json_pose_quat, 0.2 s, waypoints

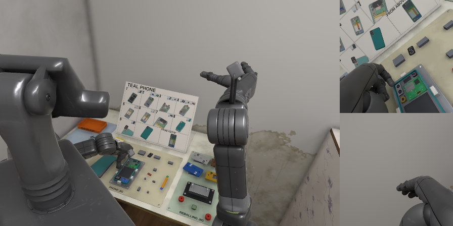R 458 31 591, 38 92 0, 92 -38 10, 96, tips 15 -12 123, 21 106 124, 4 106 125, -13 107 122, -28 104 102. L 350 402 34, 2 2 -100, -88 -47 -3, 37, tips 14 -11 114, 15 -83 115, 6 -43 74, -10 -41 64, -22 -40 58. Base. Camera -33 -291 814, 57 62 -54, 75 -66 5
{"right": {"position": [0.458, 0.031, 0.591], "rotation": [0.362, -0.568, -0.424, -0.606], "gripper": 0.096, "thumb": [0.015, -0.012, 0.123], "index": [0.021, 0.106, 0.124], "middle": [0.004, 0.106, 0.125], "ring": [-0.013, 0.107, 0.122], "little": [-0.028, 0.104, 0.102]}, "left": {"position": [0.350, 0.402, 0.034], "rotation": [0.012, -0.859, 0.512, -0.005], "gripper": 0.037, "thumb": [0.014, -0.011, 0.114], "index": [0.015, -0.083, 0.115], "middle": [0.006, -0.043, 0.074], "ring": [-0.010, -0.041, 0.064], "little": [-0.022, -0.040, 0.058]}, "base": [0.000, 0.000, 0.000]}

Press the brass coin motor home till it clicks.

{"left": {"position": [0.339, 0.396, 0.037], "rotation": [-0.029, -0.858, 0.512, 0.016], "gripper": 0.038, "index": [0.015, -0.084, 0.115], "middle": [0.007, -0.044, 0.074], "ring": [-0.010, -0.041, 0.066], "little": [-0.022, -0.039, 0.059]}}
